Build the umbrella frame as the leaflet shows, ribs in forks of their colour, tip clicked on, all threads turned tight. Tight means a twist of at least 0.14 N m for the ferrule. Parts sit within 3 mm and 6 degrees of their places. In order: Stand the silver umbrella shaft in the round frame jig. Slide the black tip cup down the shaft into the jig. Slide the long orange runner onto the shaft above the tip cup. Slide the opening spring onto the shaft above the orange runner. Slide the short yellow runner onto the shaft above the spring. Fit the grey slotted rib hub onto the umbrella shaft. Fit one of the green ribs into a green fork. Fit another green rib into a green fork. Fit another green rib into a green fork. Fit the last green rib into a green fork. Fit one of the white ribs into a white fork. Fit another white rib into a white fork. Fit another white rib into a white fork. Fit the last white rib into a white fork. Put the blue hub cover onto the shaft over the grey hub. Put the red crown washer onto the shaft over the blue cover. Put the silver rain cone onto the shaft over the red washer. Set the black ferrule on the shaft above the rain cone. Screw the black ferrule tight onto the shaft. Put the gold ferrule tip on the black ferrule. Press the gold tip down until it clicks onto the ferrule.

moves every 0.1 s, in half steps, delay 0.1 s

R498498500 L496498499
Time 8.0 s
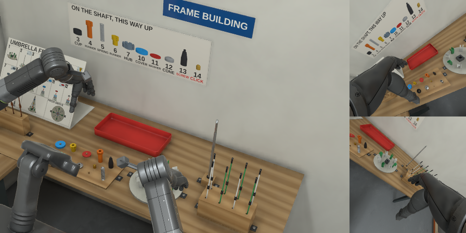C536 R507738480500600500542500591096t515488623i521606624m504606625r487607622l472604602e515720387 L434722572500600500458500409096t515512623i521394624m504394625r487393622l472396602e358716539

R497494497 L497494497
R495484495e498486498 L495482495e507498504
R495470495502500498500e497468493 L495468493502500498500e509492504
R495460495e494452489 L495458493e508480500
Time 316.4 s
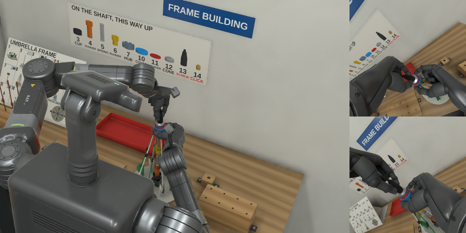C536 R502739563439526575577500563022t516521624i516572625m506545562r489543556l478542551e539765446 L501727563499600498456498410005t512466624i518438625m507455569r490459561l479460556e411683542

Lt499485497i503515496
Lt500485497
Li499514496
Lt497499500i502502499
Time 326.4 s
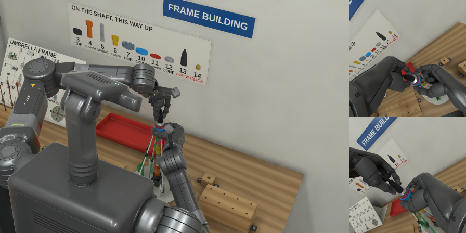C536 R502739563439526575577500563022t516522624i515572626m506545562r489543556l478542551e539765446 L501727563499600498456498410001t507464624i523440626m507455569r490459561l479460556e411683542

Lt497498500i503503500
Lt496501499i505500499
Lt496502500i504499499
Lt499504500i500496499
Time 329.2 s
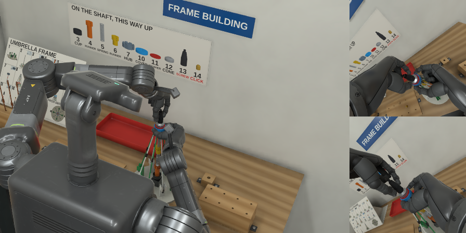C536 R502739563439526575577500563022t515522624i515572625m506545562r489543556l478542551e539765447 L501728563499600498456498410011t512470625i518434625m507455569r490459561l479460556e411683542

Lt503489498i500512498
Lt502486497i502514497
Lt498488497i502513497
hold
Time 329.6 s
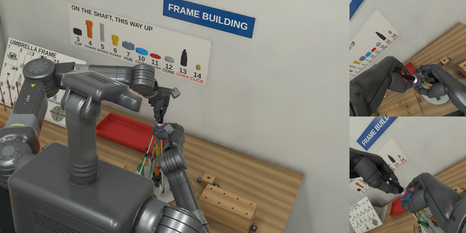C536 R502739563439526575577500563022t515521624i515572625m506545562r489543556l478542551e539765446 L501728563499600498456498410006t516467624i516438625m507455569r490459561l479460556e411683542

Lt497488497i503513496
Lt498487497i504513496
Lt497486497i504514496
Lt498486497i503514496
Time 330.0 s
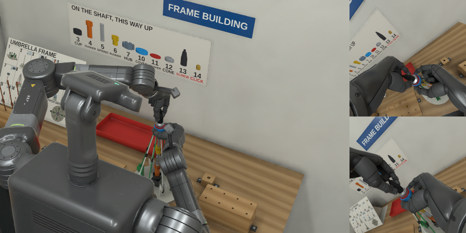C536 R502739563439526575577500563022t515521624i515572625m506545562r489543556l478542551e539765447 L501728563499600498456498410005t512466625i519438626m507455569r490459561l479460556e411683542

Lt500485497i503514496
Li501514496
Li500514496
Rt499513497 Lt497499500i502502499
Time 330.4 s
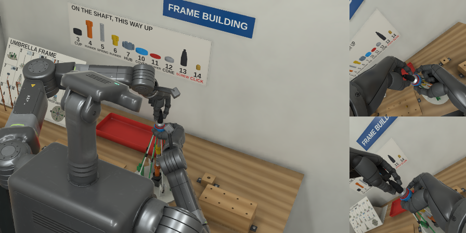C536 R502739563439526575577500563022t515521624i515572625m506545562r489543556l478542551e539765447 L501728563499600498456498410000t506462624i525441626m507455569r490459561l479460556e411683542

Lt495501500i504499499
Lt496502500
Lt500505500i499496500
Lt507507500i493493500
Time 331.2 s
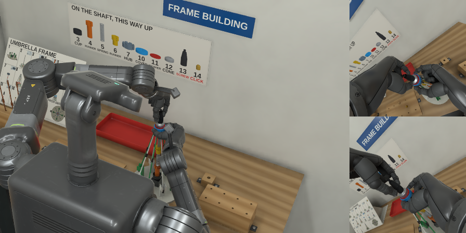C536 R502739563439526575577500563022t514522624i515572625m506545562r489543556l478542551e539765447 L501728563499600498456498410012t514471624i516434625m507455569r490459561l479460556e411683542

Lt502486497i502514497
Lt498488497i502514497
hold
Lt498488497i503513497
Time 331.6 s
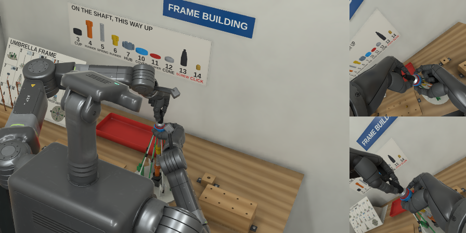C536 R502739563439526575577500563022t514521624i515572625m506545562r489543556l478542551e539765447 L501728563499600498456498410005t515467624i516438625m507455569r490459561l479460556e411683542

Lt498488497i504513496
Lt498487497i504513496
Lt498486497i503514496
Lt499485497i502514496
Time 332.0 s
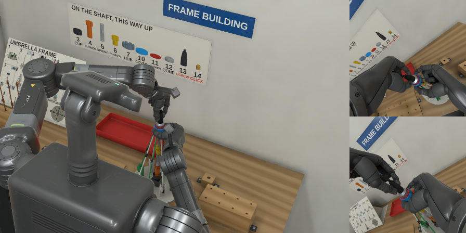C536 R502739563439526575577500563022t514521624i515572625m506545562r489543556l478542551e539765447 L501727563499600498456498410005t512466624i519438625m507455569r490459561l479460556e411683542

Lt500485497i501514496
Li500514496
Lt498498500i503503499
Lt496501500i504501499
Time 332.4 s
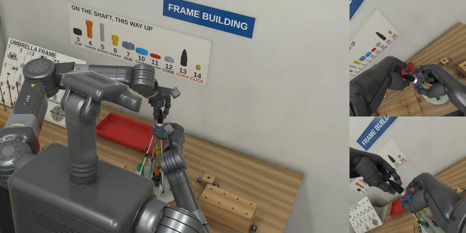C536 R502739563439526575577500563022t514521624i515572625m506545562r489543556l478542551e539765447 L501727563499600498456498410000t505462624i525442626m507455569r490459561l479460556e411683542

Lt495502500i504499499
Rt501513498 Lt498504500i501497500
Lt505506500i496494500
Lt512507500i490493500
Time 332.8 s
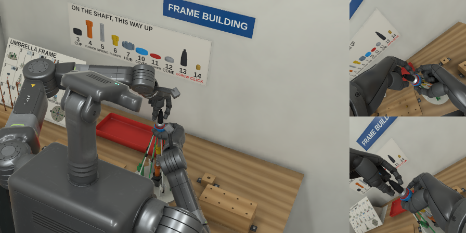C536 R502739563439526575577500563022t514521624i515572625m506545562r489543556l478542551e539765447 L501728563499600498456498410002t501465624i529440625m507455569r490459561l479460556e411683542

Lt513506500i487495500
Lt510501500i491499500
Lt505494499i496506499
Lt502488498i500512498
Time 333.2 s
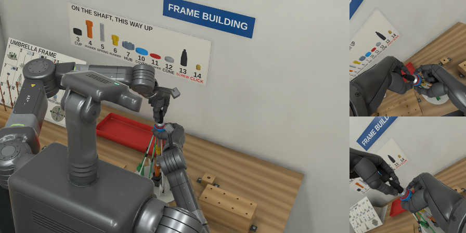C536 R502739563439526575577500563022t515521624i515572625m506545562r489543556l478542551e539765447 L501728563499600498456498410010t515470624i516434625m507455569r490459561l479460556e411683542

Lt501487497i502514497
Lt498489497
Lt498489497i503513496
Lt497488497i503513496
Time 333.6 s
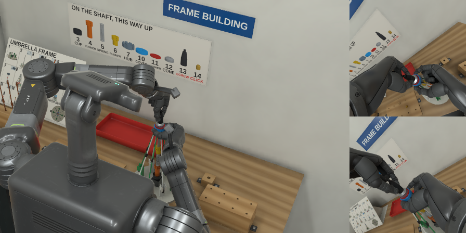C536 R502739563439526575577500563022t515521624i515572625m506545562r489543556l478542551e539765447 L501728563499600498456498410005t515467624i516438625m507455569r490459561l479460556e411683542

Lt497487497i503513496
Lt498486497i504514496
Lt499485497
Lt500485497i503514496
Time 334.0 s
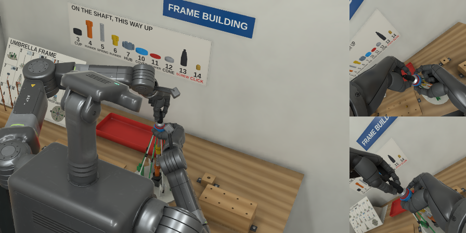C536 R502739563439526575577500563022t515521624i515572625m506545562r489543556l478542551e539765447 L501727563499600498456498410004t510465625i521439626m507455569r490459561l479460556e411683542

Lt501485497i501514496
Li499514495
Lt496500500i502502500
Lt495502500i504499500
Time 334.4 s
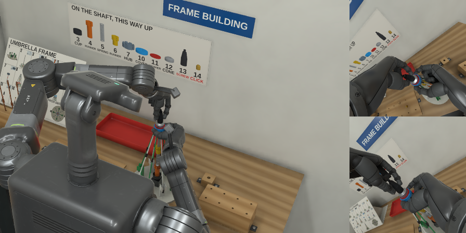C536 R502739563439526575577500563022t515521624i515572625m506545562r489543556l478542551e539765447 L501728563499600498456498410000t504461624i526442625m507455569r490459561l479460556e411683542

Lt497503500i503498500
Lt502506500i498495499
Lt509508500i492493500
Lt513507500i488493500
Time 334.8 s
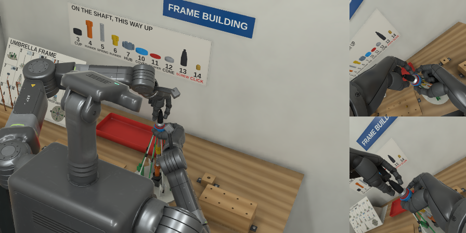C536 R502739563439526575577500563022t515521624i515572625m506545562r489543556l478542551e539765447 L501728563499600498456498410004t503466624i527439625m507455569r490459561l479460556e411683542

Lt511503500i489497500
L500498498t507497499i494503499
Lt503490498i499510498
Lt502486497i502514497
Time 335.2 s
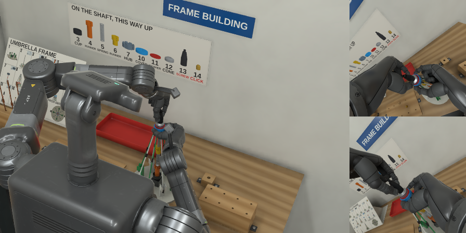C536 R502739563439526575577500563022t515521624i515572625m506545562r489543556l478542551e539765447 L501728563499600498456498410008t516468624i515436625m507455569r490459561l479460556e411683542

Lt498488497i502513497
hold
Lt498488497i503513496
Lt498487497i504513496
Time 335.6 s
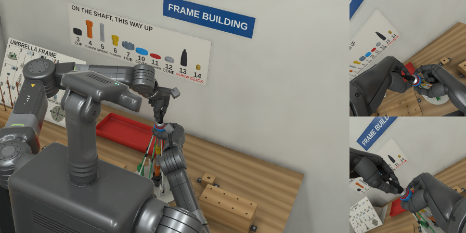C536 R502739563439526575577500563022t515521624i515572625m506545562r489543556l478542551e539765447 L501728563499600498456498410005t514467624i516438625m507455569r490459561l479460556e411683542

Lt497486497i504513496
Lt498486497i503514496
Lt499485497i502514496
Li501514496
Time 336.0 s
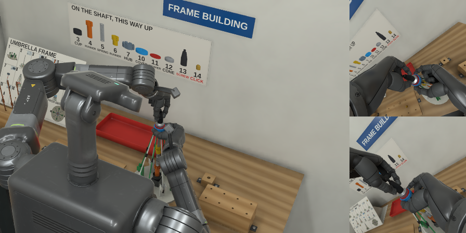C536 R502739563439526575577500563022t515521624i515572625m506545562r489543556l478542551e539765447 L501728563499600498456498410003t509465625i521439625m507455569r490459561l479460556e411683542

Lt503486498i500514496
Lt497498500i502503500
Lt496501500i504500500
Lt496502499i504498499
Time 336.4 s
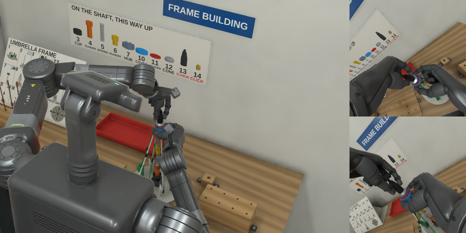C536 R502739563439526575577500563022t515521624i515572625m506545562r489543556l478542551e539765447 L501728563499600498456498410000t503462625i527442626m507455569r490459561l479460556e411683542

L498500498t500504500i501496499
Lt506507500i494493500
Lt512508500i489493500
Lt513506500i488495500
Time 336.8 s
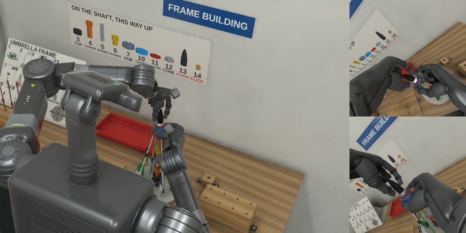C536 R502739563439526575577500563022t515521624i515572625m506545562r489543556l478542551e539765447 L501728563499600498456498410006t505467624i525437625m507455569r490459561l479460556e411683542

Lt508500499i492501499
Lt504493499i497508499
Lt502487498i501513498
Lt499487497i502514497
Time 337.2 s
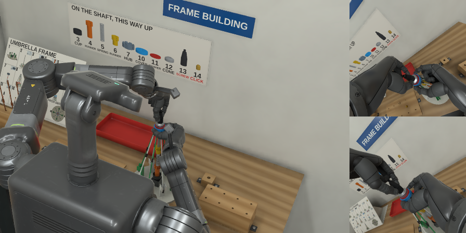C536 R502739563439526575577500563022t515521624i515572625m506545562r489543556l478542551e539765447 L501728563499600498456498410007t516467624i516437625m507455569r490459561l479460556e411683542

Lt498489497
Lt498488497
Lt497488497i503513496
Lt497487497i504513496
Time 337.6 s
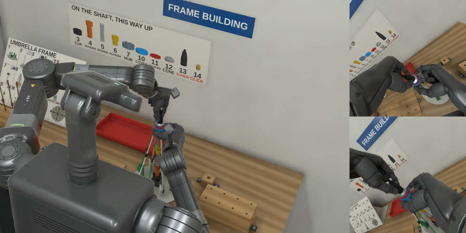C536 R502739563439526575577500563023t515521624i515572625m506545562r489543556l478542551e539765447 L501728563499600498456498410005t514466624i516438625m507455569r490459561l479460556e411683542

Lt498486497i505514496
Lt499486497
Lt500485497i502515496
hold
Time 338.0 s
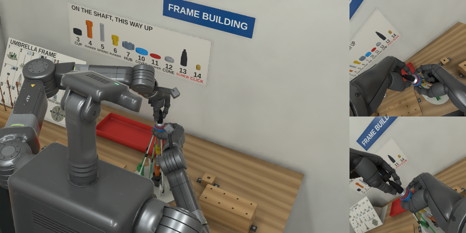C536 R502739563439526575577500563023t515521624i515572625m506545562r489543556l478542551e539765447 L501728563499600498456498410002t508464625i523439626m507455569r490459561l479460556e411683542

Lt497497500i503504500
Lt496500500i503501499
Lt495502500i504499499
Lt498503500i502498499
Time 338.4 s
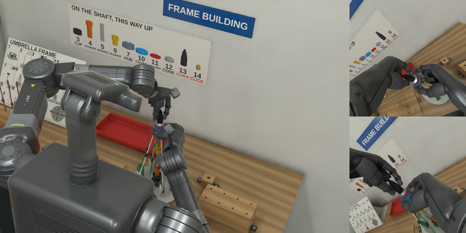C536 R502739563439526575577500563023t515521624i515572625m506545562r489543556l478542551e539765447 L501728563499600498456498410000t502462624i528442625m507455569r490459561l479460556e411683542

L500498498t504506500i497495500
Lt510508500i490493500
Lt513507500i487494500
Lt510502500i490498500
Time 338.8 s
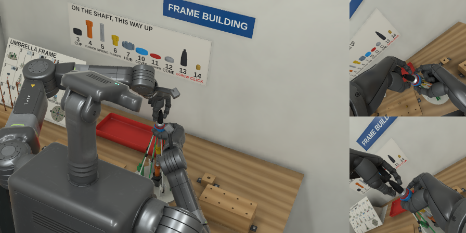C536 R502739563439526575577500563022t515521624i515572625m506545562r489543556l478542551e539765447 L501728563499600498456498410009t508469625i522436625m507455569r490459561l479460556e411683542

Lt506495499i496505499
Lt503489498i500511498
Lt502486497i502514497
Lt498488497i502513497
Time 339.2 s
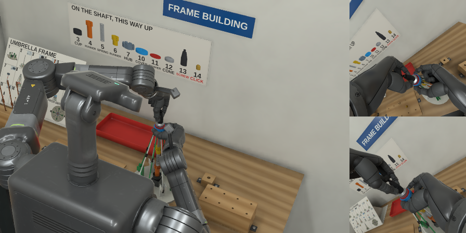C536 R502739563439526575577500563022t515521624i515572625m506545562r489543556l478542551e539765447 L501728563499600498456498410006t516467624i516437625m507455569r490459561l479460556e411683542

hold
Li503513496
Lt498487497i504513496
Lt498486497i504513496
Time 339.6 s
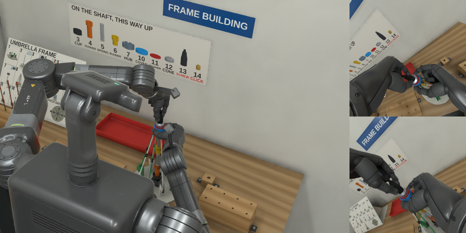C536 R502739563439526575577500563023t515521624i515572625m506545562r489543556l478542551e539765447 L501728563499600498456498410005t514467624i517438625m507455569r490459561l479460556e411683542

Lt498485497i503514496
Li502514496
Lt501485497i501514496
Li499514495
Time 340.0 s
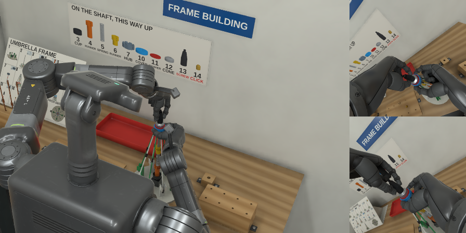C536 R502739563439526575577500563022t515521624i515572625m506545562r489543556l478542551e539765447 L501728563499600498456498410001t507464624i524441626m507455569r490459561l479460556e411683542

Lt497499500i502502500
Lt496502500i504499500
Lt496503500i503498500
Lt500505500i499496499
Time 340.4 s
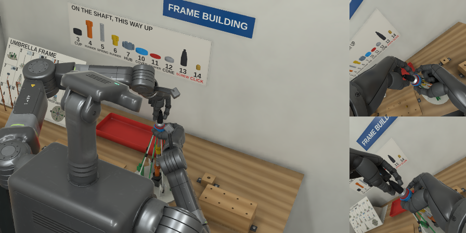C536 R502739563439526575577500563022t515521624i515572625m506545562r489543556l478542551e539765447 L501728563499600498456498410000t502463624i529442625m507455569r490459561l479460556e411683542

Lt507507500i493493500
Lt513507500i488493500
Lt512505500i488495500
Lt508499499i493502499
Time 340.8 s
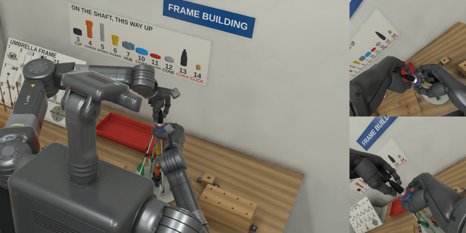C536 R502739563439526575577500563022t515521624i515572625m506545562r489543556l478542551e539765447 L501728563499600498456498410010t511470624i520434625m507455569r490459561l479460556e411683542

Lt503492498i498509498
Lt502486497i502514497
Lt498488497i502513497
Li502513497
